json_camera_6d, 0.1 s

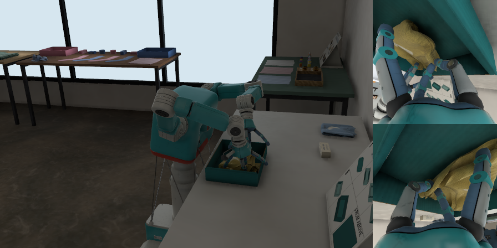R 251 178 1592, 27 79 55, 20 -60 77, 4, tips 0 -13 124, 87 0 115, 0 5 124, -87 0 115. L 284 105 1707, 4 98 -21, 34 19 92, 1, tips 0 7 123, 87 0 115, 0 -7 123, -88 0 115. Base. Camera 781, -4 -93 -35
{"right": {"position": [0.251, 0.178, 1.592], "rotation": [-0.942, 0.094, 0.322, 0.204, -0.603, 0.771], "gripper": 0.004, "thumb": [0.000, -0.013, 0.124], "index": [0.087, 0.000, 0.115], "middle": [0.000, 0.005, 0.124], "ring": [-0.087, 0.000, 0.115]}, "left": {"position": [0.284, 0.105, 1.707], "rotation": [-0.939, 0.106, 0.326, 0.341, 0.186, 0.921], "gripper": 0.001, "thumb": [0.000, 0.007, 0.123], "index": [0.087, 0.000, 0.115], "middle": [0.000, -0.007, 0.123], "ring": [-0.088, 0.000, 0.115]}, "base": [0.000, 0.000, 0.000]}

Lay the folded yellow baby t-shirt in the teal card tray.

{"right": {"position": [0.252, 0.177, 1.592], "rotation": [-0.942, 0.094, 0.322, 0.204, -0.603, 0.771], "gripper": 0.000, "thumb": [0.000, -0.008, 0.121], "index": [0.087, 0.000, 0.116], "middle": [0.000, -0.002, 0.120], "ring": [-0.088, 0.000, 0.115]}, "left": {"position": [0.278, 0.104, 1.710], "rotation": [-0.939, 0.106, 0.327, 0.341, 0.186, 0.921], "gripper": 0.000, "thumb": [0.000, 0.004, 0.121], "index": [0.088, 0.000, 0.115], "middle": [0.000, -0.002, 0.121], "ring": [-0.088, 0.000, 0.115]}, "base": [0.000, 0.000, 0.000]}
